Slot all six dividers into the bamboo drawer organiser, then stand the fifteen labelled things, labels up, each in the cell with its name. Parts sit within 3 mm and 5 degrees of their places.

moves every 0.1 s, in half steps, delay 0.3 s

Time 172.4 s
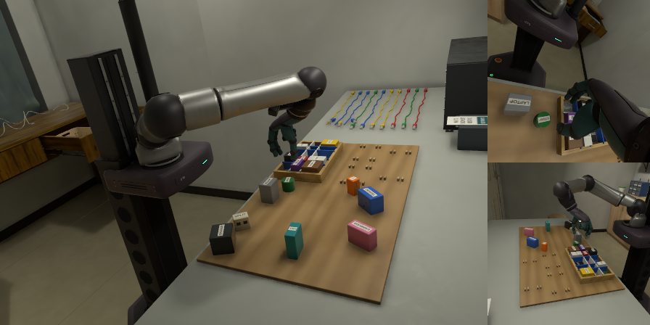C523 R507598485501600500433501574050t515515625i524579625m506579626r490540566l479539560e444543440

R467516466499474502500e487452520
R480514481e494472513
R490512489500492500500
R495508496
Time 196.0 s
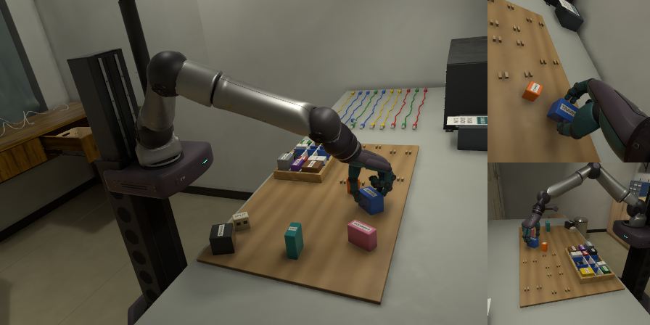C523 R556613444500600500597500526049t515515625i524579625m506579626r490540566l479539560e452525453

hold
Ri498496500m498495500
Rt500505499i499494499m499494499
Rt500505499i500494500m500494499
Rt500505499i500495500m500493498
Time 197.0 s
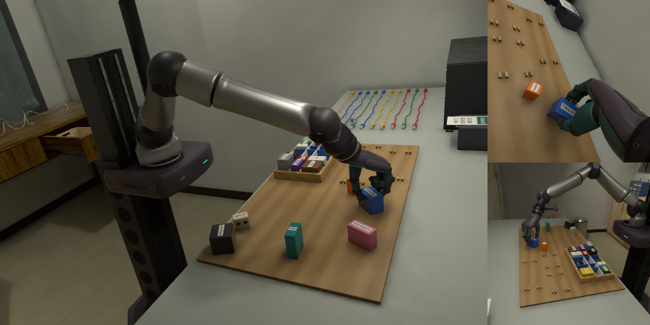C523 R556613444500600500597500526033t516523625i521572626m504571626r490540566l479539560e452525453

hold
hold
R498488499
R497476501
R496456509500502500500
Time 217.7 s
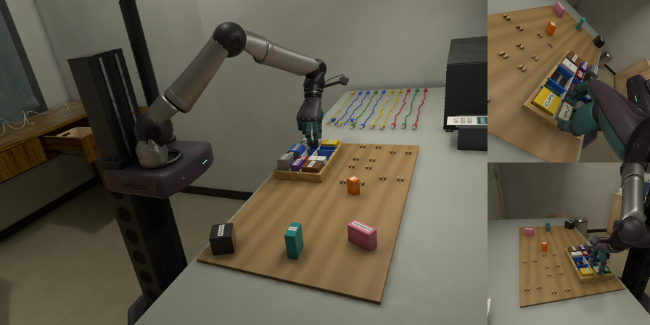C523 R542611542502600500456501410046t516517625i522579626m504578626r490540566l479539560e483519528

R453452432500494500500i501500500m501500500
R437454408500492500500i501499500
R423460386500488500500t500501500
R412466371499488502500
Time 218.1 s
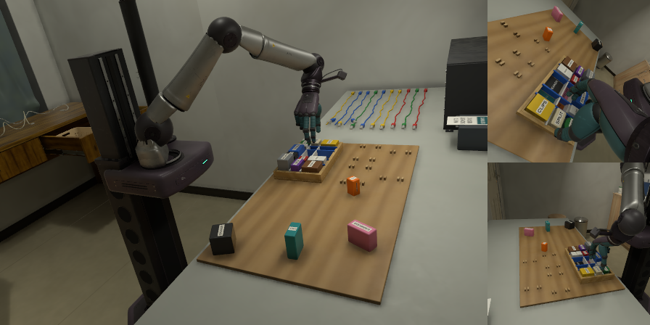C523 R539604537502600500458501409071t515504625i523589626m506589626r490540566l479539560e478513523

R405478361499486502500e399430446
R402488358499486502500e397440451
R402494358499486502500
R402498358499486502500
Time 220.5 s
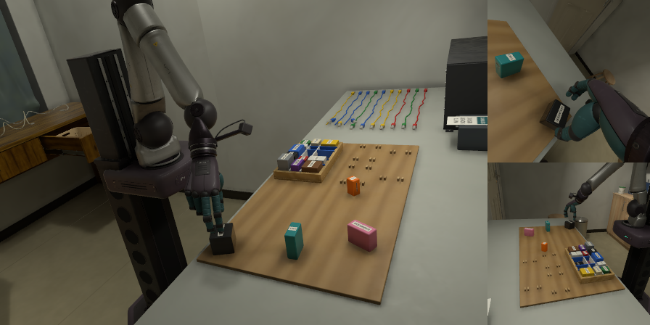C523 R466603425500600500494500400069t515505625i524589626m506589625r490540566l479539560e428488502

hold
hold
R499500502
hold
hold
R499500502
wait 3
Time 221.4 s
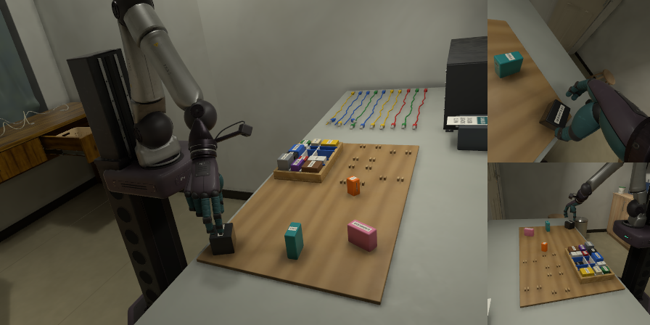C523 R466604425500600500494500400069t515505625i524589626m506589625r490540566l479539560e428488502

R500510500500498500500
R500522500e508504482
R499532502
R499532502
R499528502
R499524502
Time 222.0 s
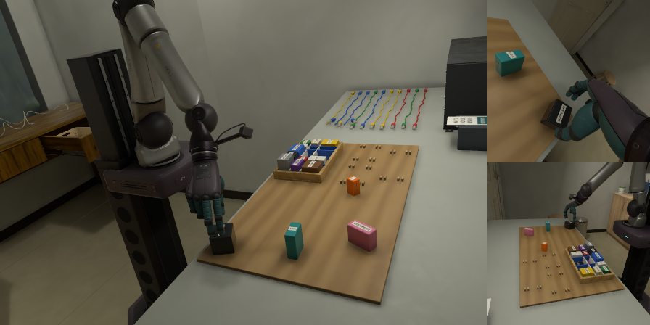C523 R466607425500600500495500400069t515505625i524589626m506589625r490540566l479539560e430488500

R500518500
R498512499
R498506499
hold
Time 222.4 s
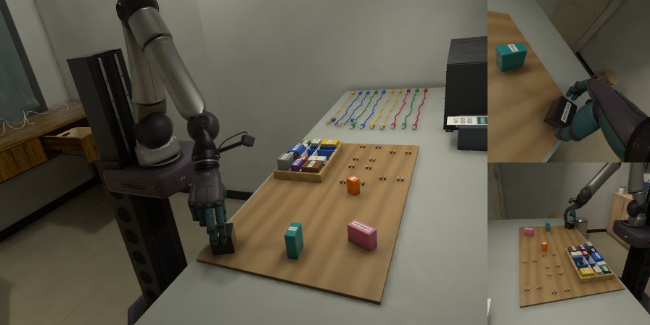C523 R466611425500600500495500400069t515505625i524589626m506589625r490540566l479539560e433490497

hold
hold
Rt502511500i498492500m498494500
hold
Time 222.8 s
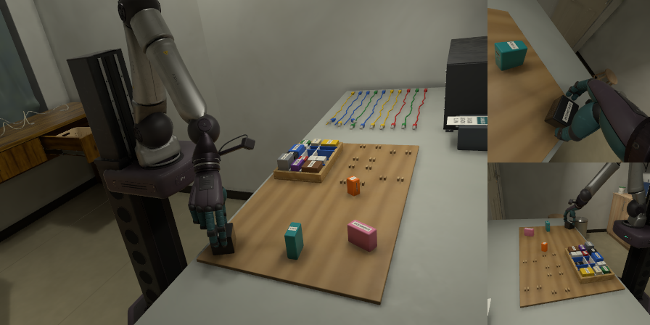C523 R466612425500600500495500400069t515505625i524589626m506589625r490540566l479539560e434490496

Rt501509500i498492500m499494500
Rt501507500i499493500m500494500
Rt501508500i499492500m500494500
Rm500494499
Ri499493499m500493499
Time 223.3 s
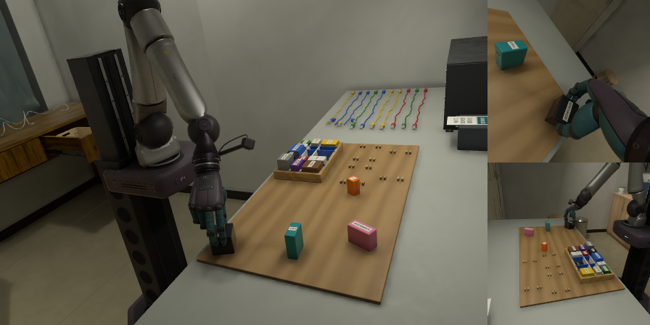C523 R466612425500600500495500400054t516513625i521582626m504582626r490540566l479539560e434490496

hold
Rt500509499m500493498
Ri500495500m500493498
hold
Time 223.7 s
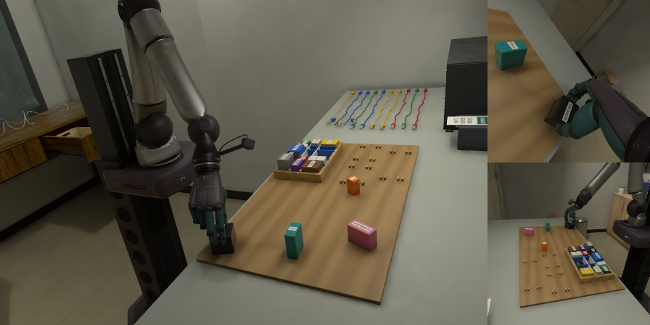C523 R466612425500600500495500400053t517512625i521580626m504579626r490540566l479539560e433490496

hold
R499488502
R500476504500498500500
R508462512500490500500
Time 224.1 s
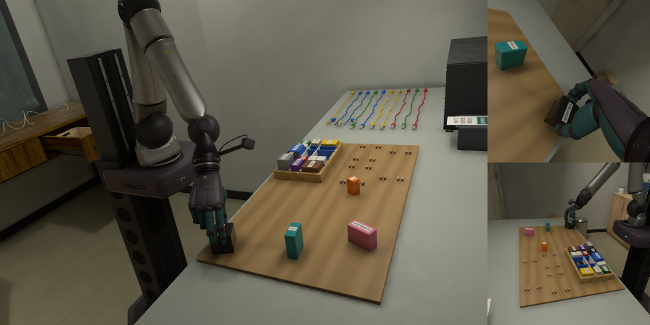C523 R466612425500600500495500400053t517511625i521579626m504579625r490540566l479539560e434490496

R519452526500478500500
R536452548500460500500
R553456569500442500500
R568464586500428500500
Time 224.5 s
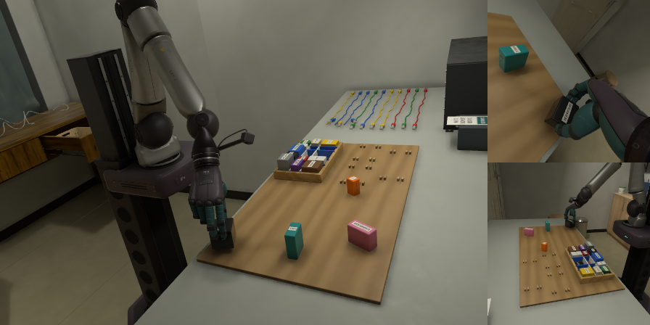C523 R468607427500600500500500400053t517511625i521579626m504579625r490540566l479539560e429488500

R576470596500420500500
R574476591501424498500
R567480583501430498500
R562482574501436498500
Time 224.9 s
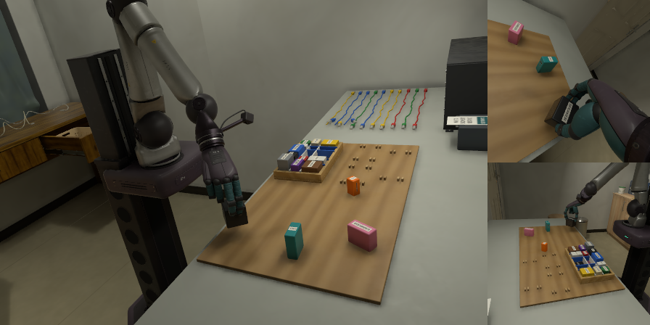C523 R478601440499600500536500407053t517511625i521579626m504579625r490540566l479539560e422486509

R557484570500438500500
R558486568500440500500
R557486570500440500500
R564484580501434498500
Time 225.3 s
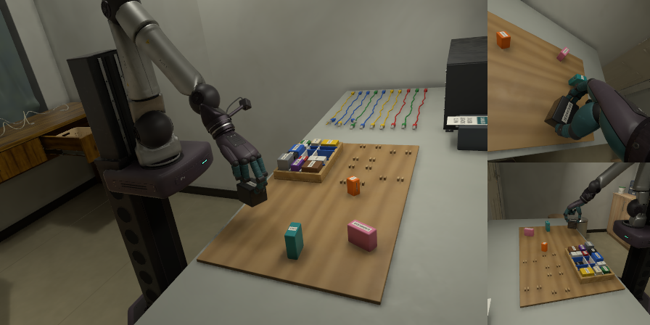C523 R489597453500600500569500428053t517511625i521579626m504579625r490540566l479539560e418486513

R572480590503424499500e495502472
R582478598503416499500
R585476602501412498500
R586476604501412498500
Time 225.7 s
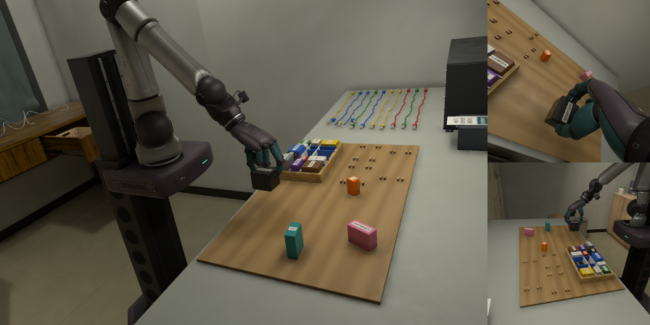C523 R499595466499600500591501458053t517511625i521579626m504579625r490540566l479539560e417486512

R586476604501410498500
R588478605503410499500
R586482604502410501500
R586496604502412501500
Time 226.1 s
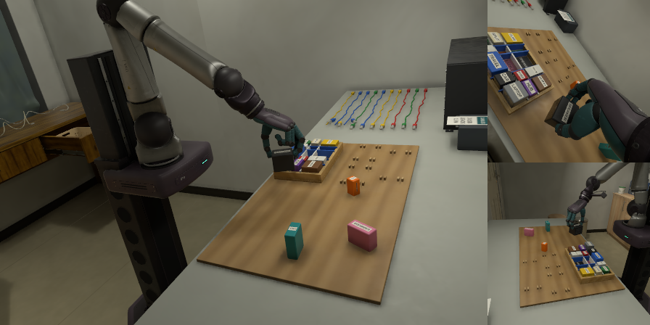C523 R513591484499600499600501508053t517511625i521579626m504579625r490540566l479539560e418487500

R584510604500412500500
R577522599501418498500
R572528592501424498500
R560532578501436498500
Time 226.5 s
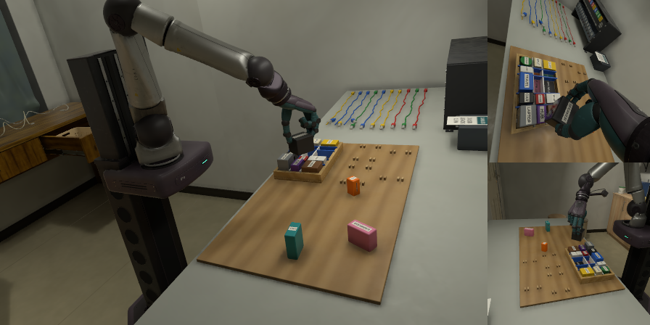C523 R528590501499600499583501556053t517511625i521579626m504579625r490540566l479539560e431494483

R549534563501446498500
R534536543500464500500
R519534528500478500500
R507526514500488500500
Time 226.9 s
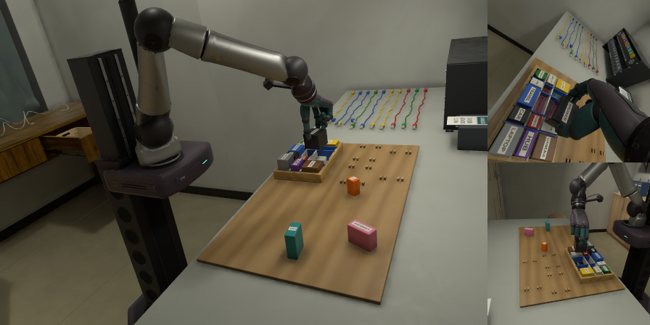C523 R539595515500600499554501584053t517511625i521579626m504579625r490540566l479539560e449505473

R500518504501496498500
hold
R498504499
hold
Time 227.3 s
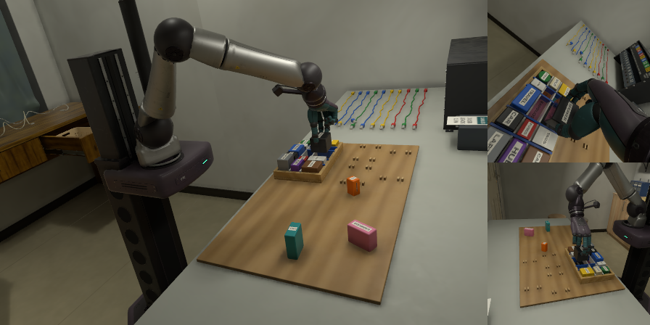C523 R542601519500600499545501590053t517511625i521579626m504579625r490540566l479539560e456510472

hold
hold
hold
hold
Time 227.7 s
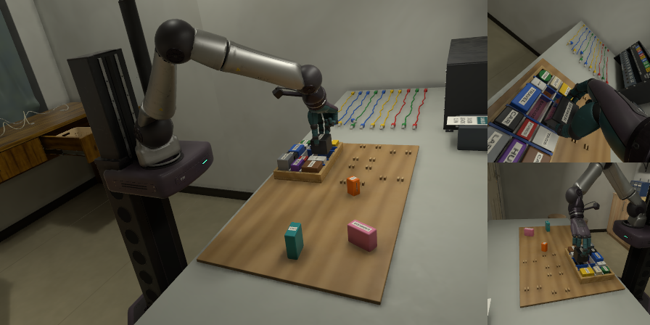C523 R542601519500600499545500589053t517511625i521579626m504579625r490540566l479539560e456511471

hold
R496496498
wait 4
R498500499501500503500
R499504497
R499508497501498503500
R498510499
R498510499
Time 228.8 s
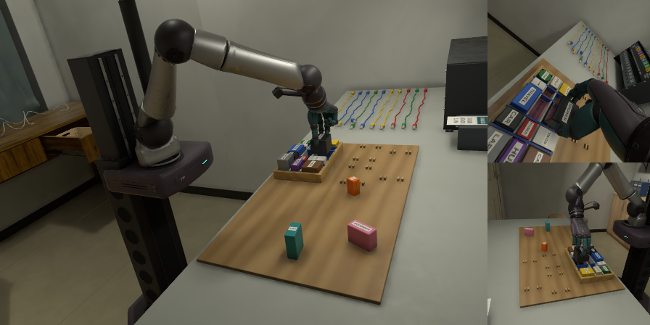C523 R541601519499600500545501589053t517511625i521579626m504579625r490540566l479539560e456511471

R498510499
R498512499
R498512499
R497512501
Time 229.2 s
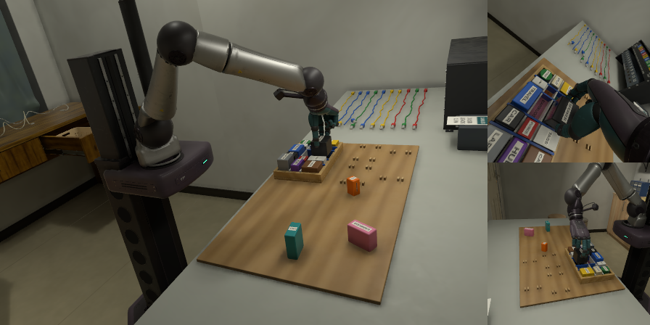C523 R542603518499600500544501590053t517511625i521579626m504579625r490540566l479539560e457512470

R498512499
R498510499
R498510499
R496510498
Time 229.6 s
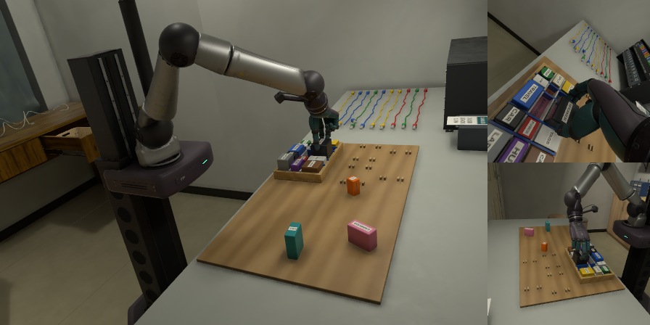C523 R542606519498600500544501590053t517511625i521579626m504579625r490540566l479539560e458513470

R496512500
R496512498
R498512499
R498508499
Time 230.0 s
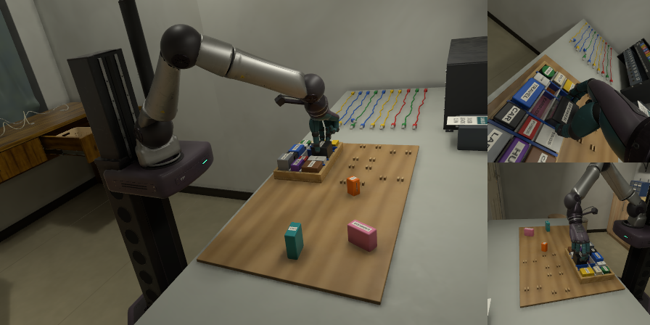C523 R542608518499600500544501590053t517511625i521579626m504579625r490540566l479539560e459514469

hold
hold
hold
R498496499t500506500i500497500m500499500
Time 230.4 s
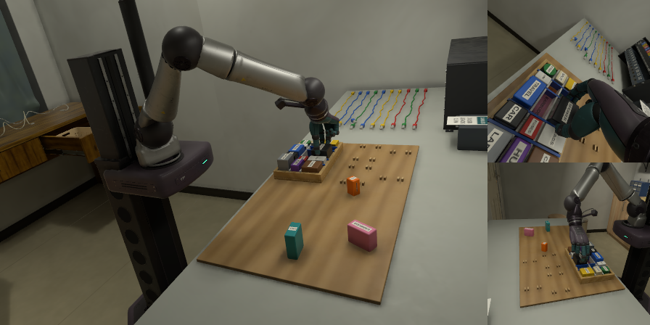C523 R542610518498600500544501590053t517511625i521579626m504579625r490540566l479539560e460515469

R498494499t500501500i500499500m500499500
R498492499t500498500i500502500m500502500
R498488499t500496500i500504500m500504500
R498482499t500493500i500509500m500509500
R497474497500502500500t499494500i502507500m501508500
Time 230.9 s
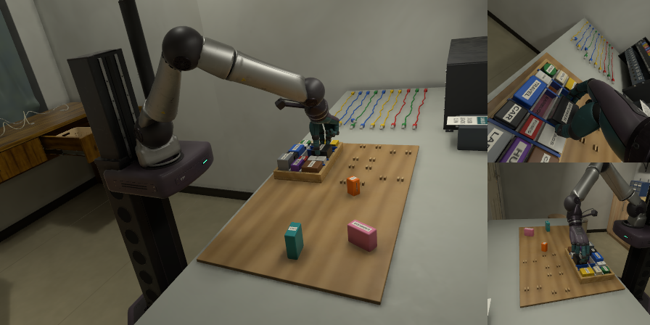C523 R542609518498600500544501590055t517510625i521580626m503580625r490540566l479539560e460515469

R497464481500512500500t498498499m502505500
R497456457500524500500i502501499
R496460422500542500500m502500500
R496470394500558500500m501500500
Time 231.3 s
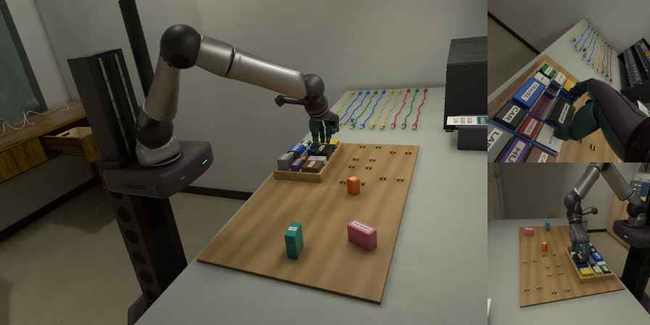C523 R542606518499600500546501589070t516504625i522588626m504589625r490540566l479539560e458513470

R497482366500574500500
R496490348500584500500
R496494337500590500500
R495496335498592499500
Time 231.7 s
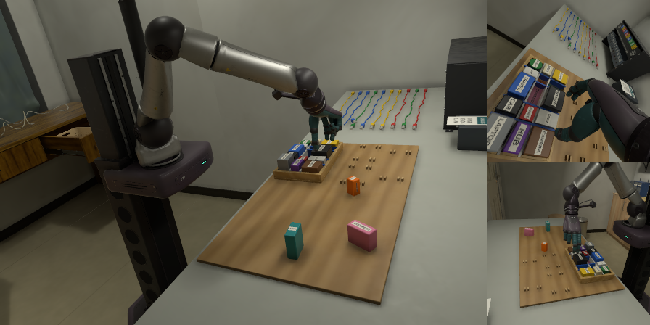C523 R542600502498600500570501572069t515505624i523589625m506589625r490540566l479539560e448506471

R496498333498592499500
R495496335498592499500
R496496333498592499500
R496496333498592499500
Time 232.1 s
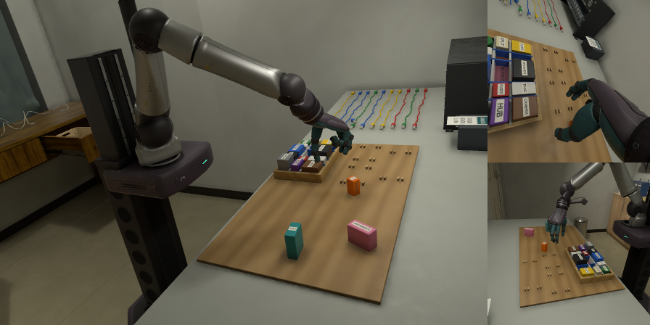C523 R541600475499600501596501526069t515505624i523589625m506589625r490540566l479539560e442501475

R497496335496592498500
R498496338496590498500
R498498347496586500500
R498500358497578501500
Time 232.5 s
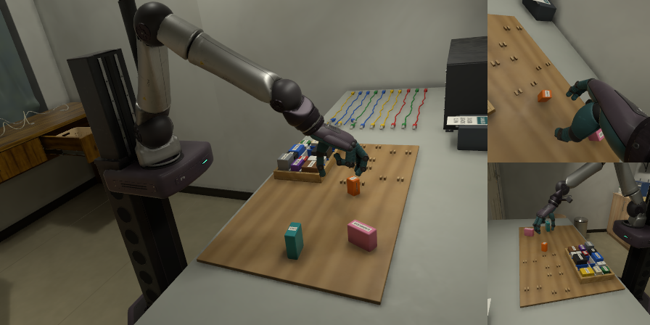C523 R541600446499600502596501473069t515505624i523589625m506589625r490540566l479539560e447500481

R499506380497566501500
R498510403497554501500
R500516430497540501500
R499520452497528501500
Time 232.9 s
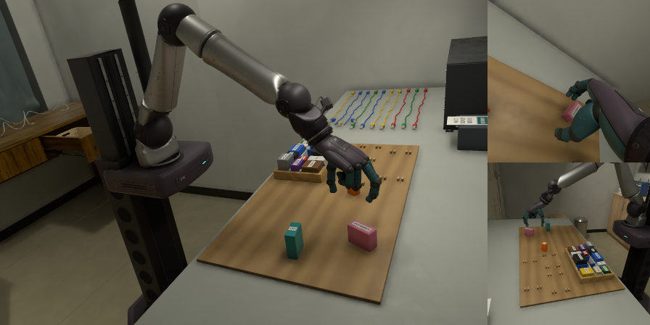C523 R541600422500600502574501433069t515505624i523589625m506589625r490540566l479539560e460504487

R499518471497518501500
R497516486
hold
R498504499
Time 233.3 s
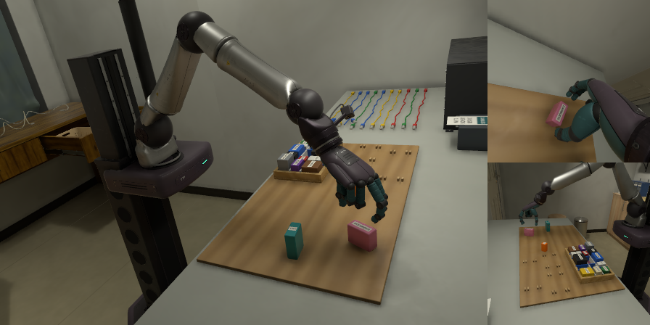C523 R541603412500600501559501419069t515505624i523589625m506589625r490540566l479539560e468509488

hold
hold
hold
R500510500
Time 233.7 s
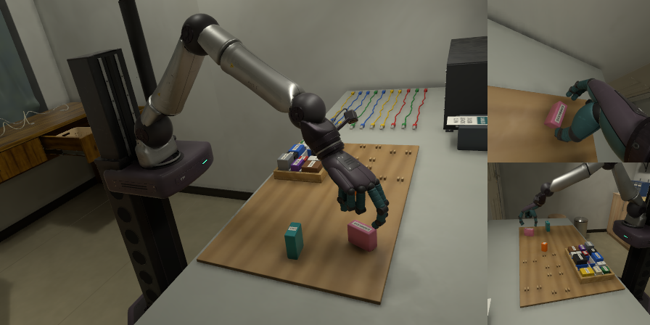C523 R541604411500600500558500418069t515505624i523589625m506589625r490540566l479539560e469510488

R500522500
R500530500
R498530499
R498526499
R497524501
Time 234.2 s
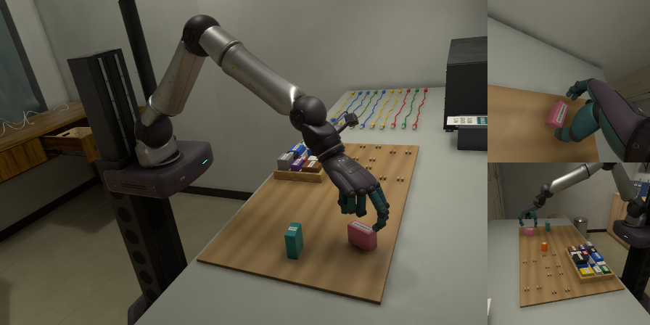C523 R541607411499600500558500418069t515505624i523589625m506589625r490540566l479539560e470512488

R499518502
R499512502
hold
hold
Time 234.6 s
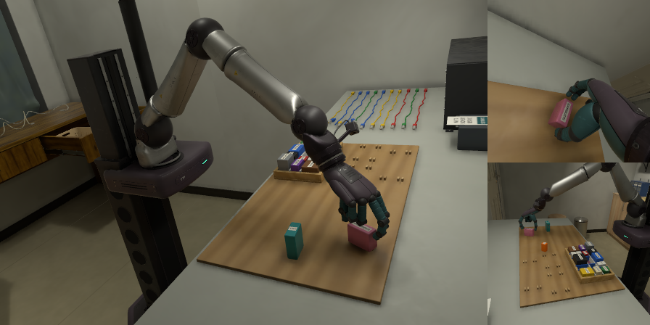C523 R542612411500600500558500418069t515505624i523589625m506589625r490540566l479539560e472513487

hold
Rt501508500i498493500m498494500
R498498499t502512500
Ri499494500m498494500
Ri500495500m499494500
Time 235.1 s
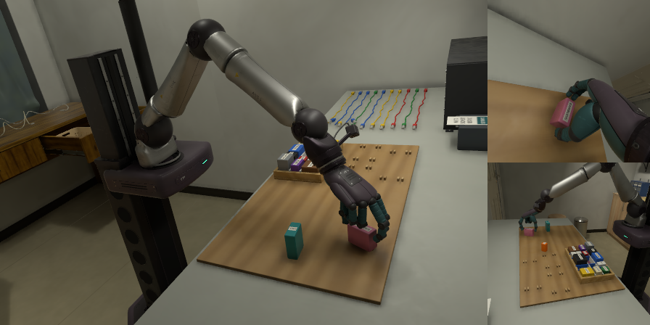C523 R542613411500600500558500418066t515506624i523587625m506587625r490540566l479539560e472514487

Rt501508500i500495500m500494500
Rt500510500m500494500
hold
hold
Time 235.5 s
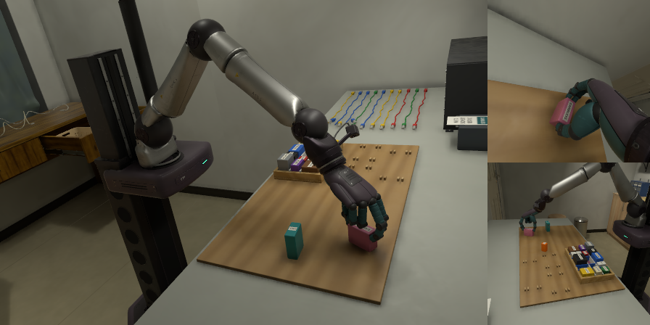C523 R542613411500600500558500418054t517513624i521582625m504581626r490540566l479539560e472514487

hold
R497488501
R497476503501498498500
R497462518501490498500
R495452537500480500500
R491452570500464500500
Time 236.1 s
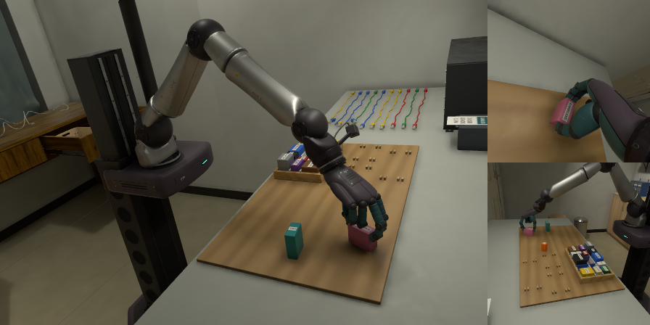C523 R542612411500600500558500418053t517514625i521582625m504581626r490540566l479539560e471513487

R490454600500448500500
R486464629500434500500
R487470647500424500500
R487474658500418500500
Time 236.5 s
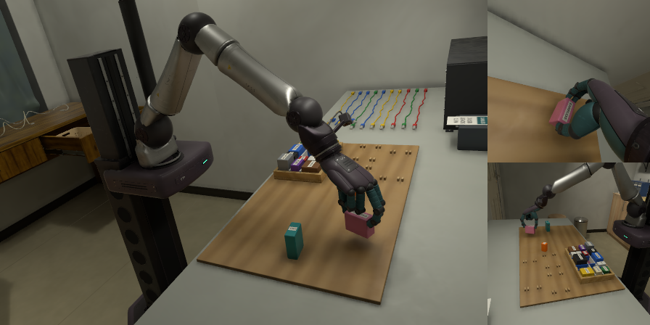C523 R541605418500600500568500427053t517514625i521582625m504581626r490540566l479539560e462505487

R485474661500414500500
R484474663503414499500
R483476665503414499500
R485476666503414499500
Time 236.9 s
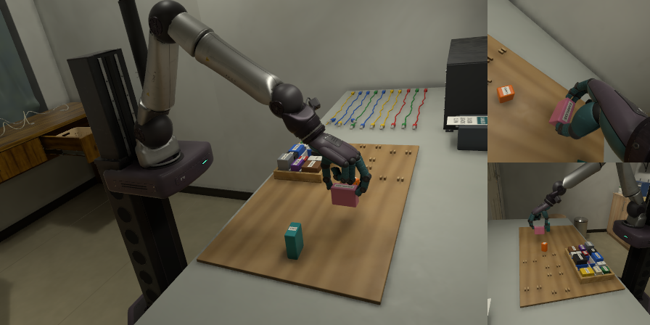C523 R539600442499600500593500462053t517514625i521582625m504581626r490540566l479539560e446498484

R485476666502414501500
R486476664502414501500
R484478663502414501500
R484478663502414501500
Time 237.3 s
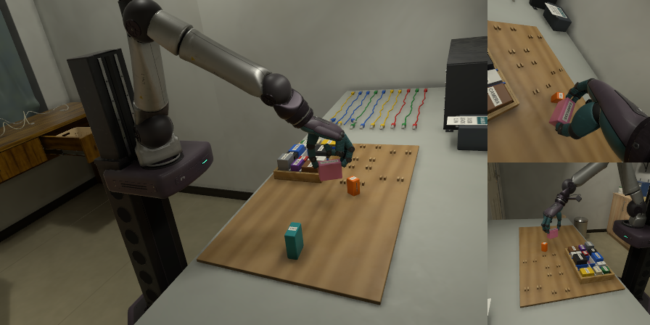C523 R536596470500600499599501511053t517514625i521582625m504581626r490540566l479539560e436496480

R482480662502416501500
R484490654502420501500
R486504640502428501500
R489522611502442501500
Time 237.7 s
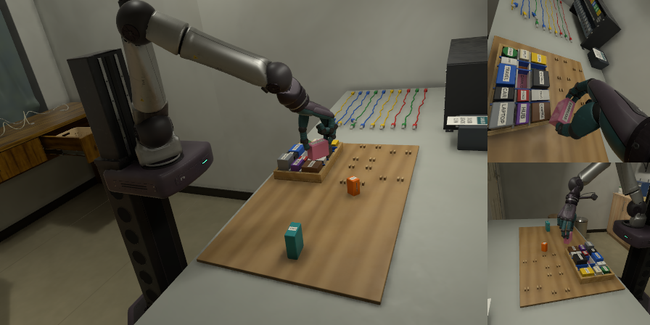C523 R534593497499600499582501557053t517514625i521582625m504581626r490540566l479539560e437498477

R491536581502456501500
R494542550
R494540524
R497532507
